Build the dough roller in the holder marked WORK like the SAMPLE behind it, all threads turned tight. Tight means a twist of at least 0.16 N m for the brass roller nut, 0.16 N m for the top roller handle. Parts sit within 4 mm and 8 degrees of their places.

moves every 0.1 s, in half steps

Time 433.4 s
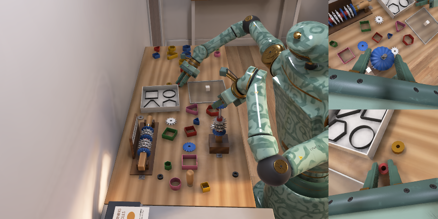C538 R510734604439570463448500585022e606659623 L545679484457575551577500564054e571671395

L505522497514500511500
L502532498507500506500
L500542500
L500544500
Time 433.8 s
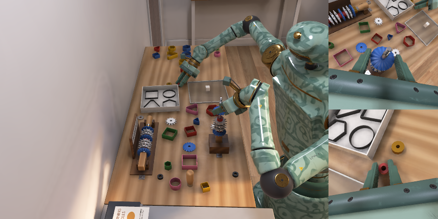C538 R509734604439570463448500585022e606659623 L545686484455571554577500564054e574683392

L500540500e512544501
L502532500500500500500
L502522500500500500515
L500514500
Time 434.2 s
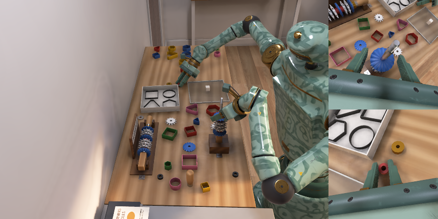C538 R509734604439570463448500585022e606659623 L545692484455571554577500564069e576690393

hold
hold
hold
hold
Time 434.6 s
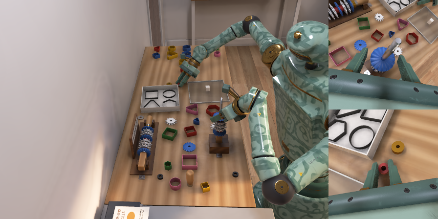C538 R509734604439570463448500585022e606659623 L545693484455571554577500564069e577690393

R502480500 L513490487
R502458498 L524480468500500500469
R505430487500494498500 L533470446
R508416473500486498500 L529466429500498500500
